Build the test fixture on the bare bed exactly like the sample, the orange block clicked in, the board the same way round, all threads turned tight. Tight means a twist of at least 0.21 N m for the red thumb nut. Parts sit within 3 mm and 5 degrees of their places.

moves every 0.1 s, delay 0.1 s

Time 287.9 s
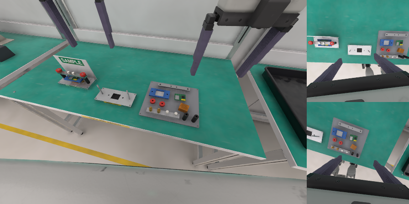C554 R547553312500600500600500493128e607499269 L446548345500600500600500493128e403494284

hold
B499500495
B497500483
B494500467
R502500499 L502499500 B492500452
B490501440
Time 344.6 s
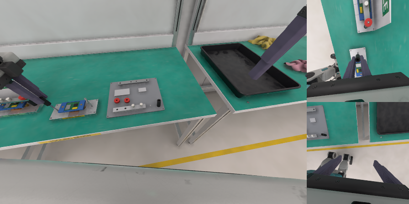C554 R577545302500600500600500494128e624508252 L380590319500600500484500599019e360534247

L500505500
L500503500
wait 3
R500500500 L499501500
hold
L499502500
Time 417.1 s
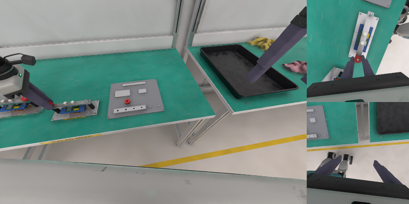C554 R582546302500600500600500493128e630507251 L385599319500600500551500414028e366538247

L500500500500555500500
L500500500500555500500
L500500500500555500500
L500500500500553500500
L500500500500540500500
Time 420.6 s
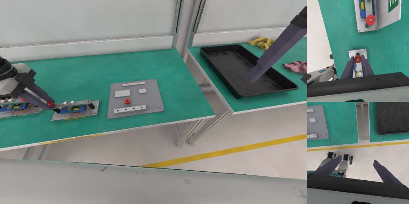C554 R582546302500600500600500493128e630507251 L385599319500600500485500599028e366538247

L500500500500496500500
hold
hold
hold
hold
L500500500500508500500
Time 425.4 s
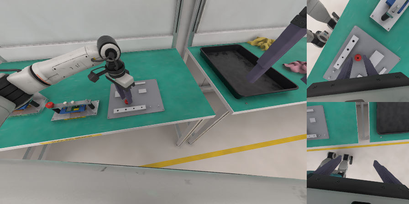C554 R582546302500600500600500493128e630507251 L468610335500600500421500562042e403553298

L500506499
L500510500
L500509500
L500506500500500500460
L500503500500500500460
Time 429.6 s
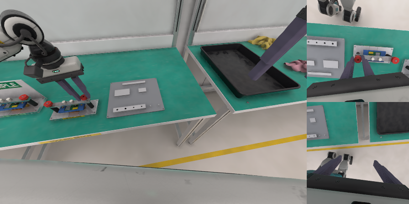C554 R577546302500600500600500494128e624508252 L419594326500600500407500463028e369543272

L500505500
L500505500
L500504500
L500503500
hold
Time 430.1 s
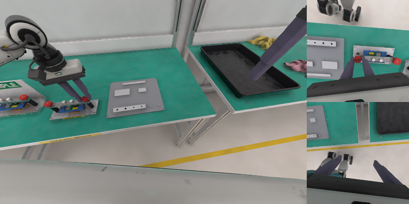C554 R577546302500600500600500494128e624508252 L419597326500600500407500463028e369543271

hold
L500501500500521500500
L500501500500542500500
L500501500500549500500
L500501500500550500500
L501501500500551500500e499497499
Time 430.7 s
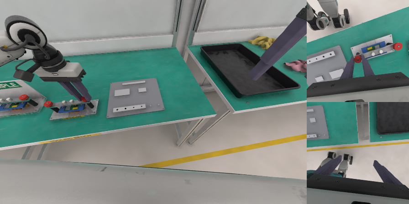C554 R577546302500600500600500494128e624508252 L419597326500600500401500510028e369544271

L501501500500551500500
L501501500500551500500
L501501499500551500500
L501501499500551500500
L502501499500551500500
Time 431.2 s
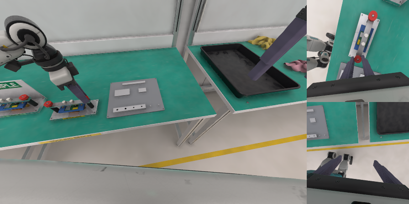C554 R577546302500600500600500494128e624508252 L419597326500600500450500586028e369543271

L502501499500551500500
L502501499500551500500
L502501499500551500500
L502501498500551500500e500498500
L502501498499552500500
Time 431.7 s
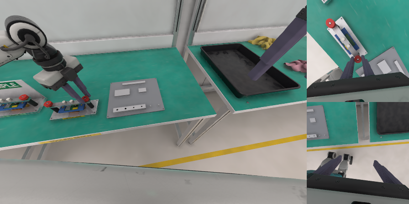C554 R577546302500600500600500494128e624508252 L419597326500600500540500592028e369544271

L501501498499552500500
L501501498499551500500
L501501498499551500500
L501501498499551500500
L501501498499551500500
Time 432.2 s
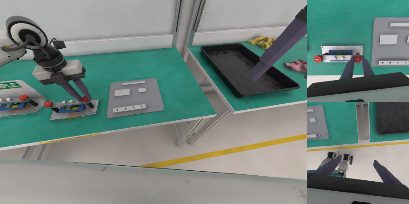C554 R577546302500600500600500494128e624508252 L419597326500600500598500521028e369543271

L501501498499551500500
L500501498500547501510e499497499
L500500498500529500500
L500500498499506500500
L500500498499478501500
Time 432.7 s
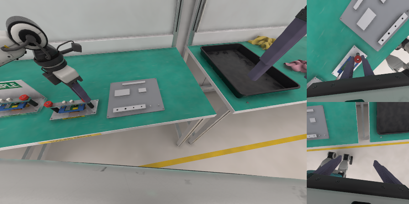C554 R577546302500600500600500494128e624508252 L419597326500600500583500444028e369543271

L500500498499456500500
L500500498499446500500
L500500498499444500500
L500500500500444500500
L500500500500444500500
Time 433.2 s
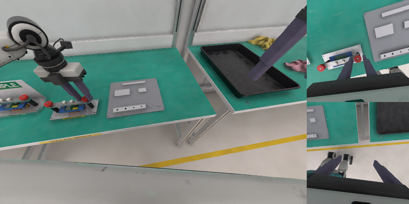C554 R577546302500600500600500494128e624508252 L419597326500600500599500514038e369543272

L500500500500444500500e499497499
L500500500500445500500
L500500500500445500500
L500500500500445500500
L500500500500444500500
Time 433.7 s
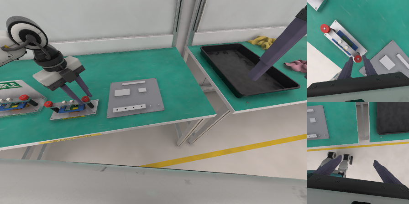C554 R577546302500600500600500494128e624508252 L419597326500600500538500592038e369543272

L500500500500444500500
L500500500500445500500
L500500500501445500500
L500500500501445500500
L500500500500445500500e499497499
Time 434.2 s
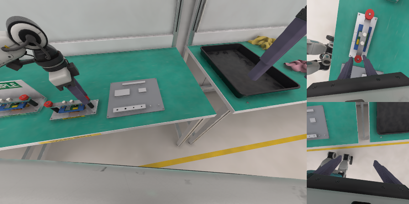C554 R577546302500600500600500494128e624508252 L419597326500600500439500580038e369544271

L500500500500445500500
L500500501500444500500
L500500500500444500500
L500500500500445500500
L500500500500445500500
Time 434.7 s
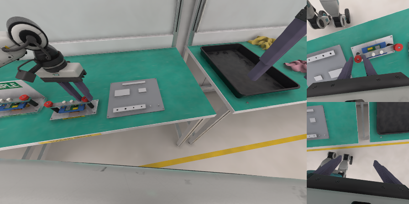C554 R577546302500600500600500494128e624508252 L419597326500600500401500488038e369544271

L500500500500445500500
L500500500500445500500
L500500500500445500500e499498499
L500500500500445500500
L500500500500445500500
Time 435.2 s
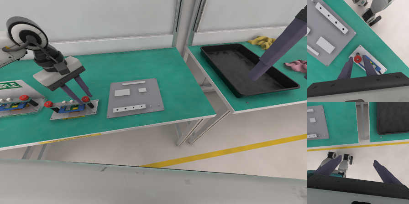C554 R577546302500600500600500494128e624508252 L419597326500600500459500409038e369544271

L500500500500444500500
L500500500500448500462
L500500500500467500500
L500500500500487500500
L500500500500497500500
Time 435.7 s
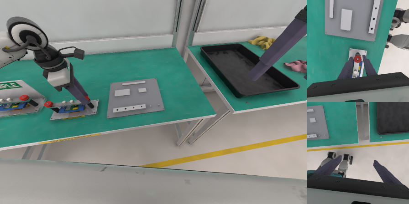C554 R577546302500600500600500494128e624508252 L419597326500600500547500412038e369544271

hold
hold
hold
hold
L500500499500521500500
L500500499500543500500
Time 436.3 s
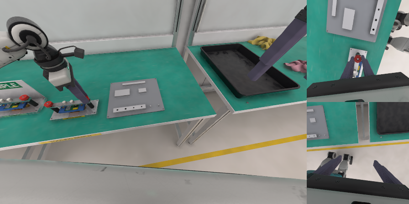C554 R577546302500600500600500494128e624508252 L419597326500600500549500413028e369544271

L500500499499552500500
L500500499500553500500e500498500
L500500499500552500500
L500500499500552501500
L500500499500552500500
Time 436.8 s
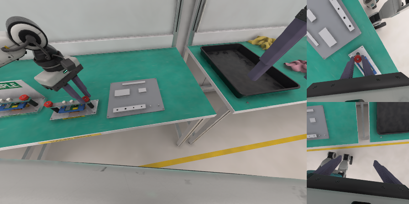C554 R577546302500600500600500494128e624508252 L419597326500600500463500407028e369544271

L500500499500552500500
L500500499500552500500
L500500499500553500500e500497500
L500500499500552500500
L500500499500552500500
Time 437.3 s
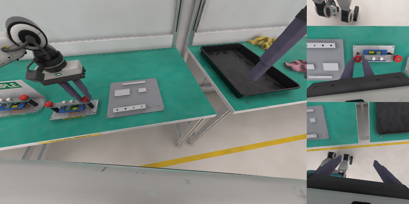C554 R577546302500600500600500494128e624508252 L419597326500600501402500479028e369544271

L500500499500552500500
L500500499500552500500
L500500499500552500500
L500500499500552500500
L500500499500553500500
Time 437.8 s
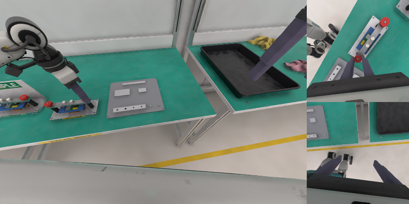C554 R577546302500600500600500494128e624508252 L419597326500600501427500569028e369544271

L500500499500553500500e500498500
L500500499499552500500
L500500499499552500500
L500500499500552500500
L500500499500552500500
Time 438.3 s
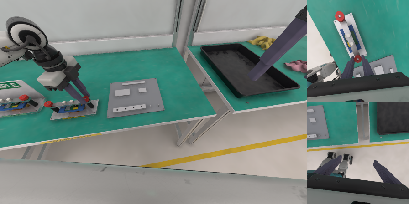C554 R577546302500600500600500494128e624508252 L419597326501600500517500599028e369544271

L500500499499552500500
L500500499500552500500e500498500
L500500499500552500500
L500500499500552501500
L500500499500552500500
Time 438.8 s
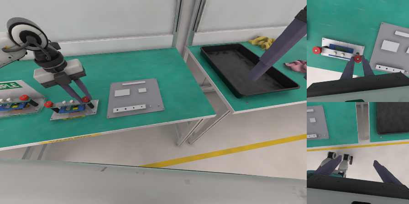C554 R577546302500600500600500494128e624508252 L419598326500600500591500541028e369544271

L500500499500552500500
L500500499500552501500
L500500499500548500510
L500500499500529500500
L500500499500505501500
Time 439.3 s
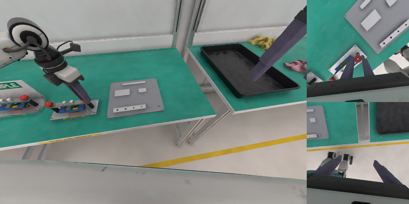C554 R577546302500600500600500494128e624508252 L419598326500600500586500450028e369544271

L500500499500477501500e500497501
L500500500500456500500
L500500501500446500500
L500500500500444500500
L500500500500445500500
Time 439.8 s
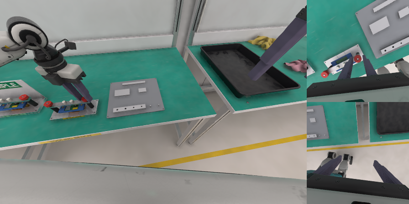C554 R577546302500600500600500494128e624508252 L419597326500600500600500494038e369543272

L500500500500445500500
L500500500500445500500
L500500500500445500500e499497499
L500500500500444500500
L500500501500444500500
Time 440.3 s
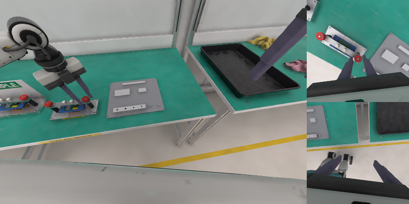C554 R577546302500600500600500494128e624508252 L419597325500600499557501582038e369543272

L500500500500445500500
L500500500501445500500
L500500500501445500500
L500500500500445500500
L500500500500445500500
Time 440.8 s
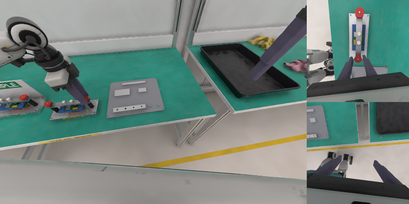C554 R577546302500600500600500494128e624508252 L419597326500600500457500590038e369543271

L500500500500444500500
L500500500500444500500e499497499
L500500500500445500500
L500500500500445500500
L500500500500445500500
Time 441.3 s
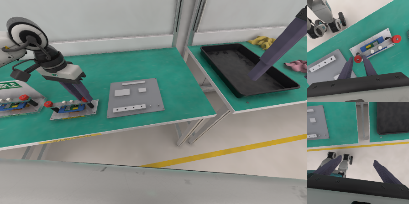C554 R577546302500600500600500494128e624508252 L419597326500600500400500509038e369543271

L500500500501445500500
L500500500500445500500
L500500500500445500500
L500500500500444500500
L500500500500444500500e500499500
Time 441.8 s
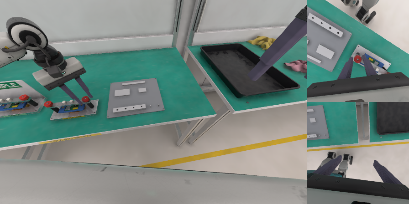C554 R577546302500600500600500494128e624508252 L419597326500600500441500419038e369544271

L500500500500445500500
L500500500500445500500
L500500500499448500462
L500500500500467500500
L500500500500487500500
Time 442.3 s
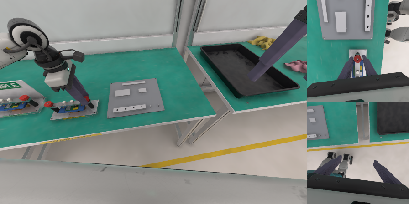C554 R577546302500600500600500493128e624508252 L419598326500600500538500408038e369545272

L500500500500497500500
hold
hold
hold
hold
L501500500500522500500
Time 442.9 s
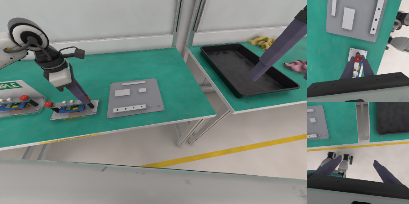C554 R577546302500600500600500494128e624508252 L419598326500600500549500413028e369545271

L501500500500543500500e500496501
L501500500500551500500
L501500499500552500500
L501500499500553500500
L501500499500553500500
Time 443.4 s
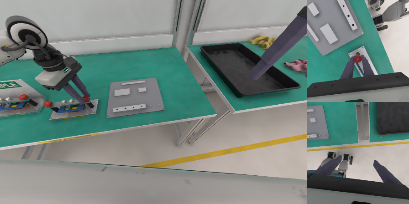C554 R577545302500600500600500494128e624508252 L419597326500600500473500404028e369543271

L501500499500553500500
L501500499500553500500
L501500499500553500500
L501500499500553500500
L501500499500553500500
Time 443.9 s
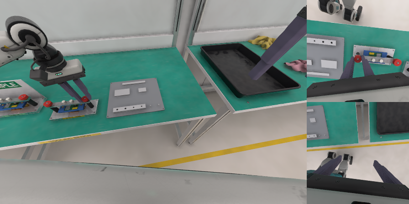C554 R577546302500600500600500494128e624508252 L419597326500600501405500469028e369543271

L501500499500553500500e500497500
L500500499500553500500
L500500499500552500500
L500500499500552500500
L500500499500553500500
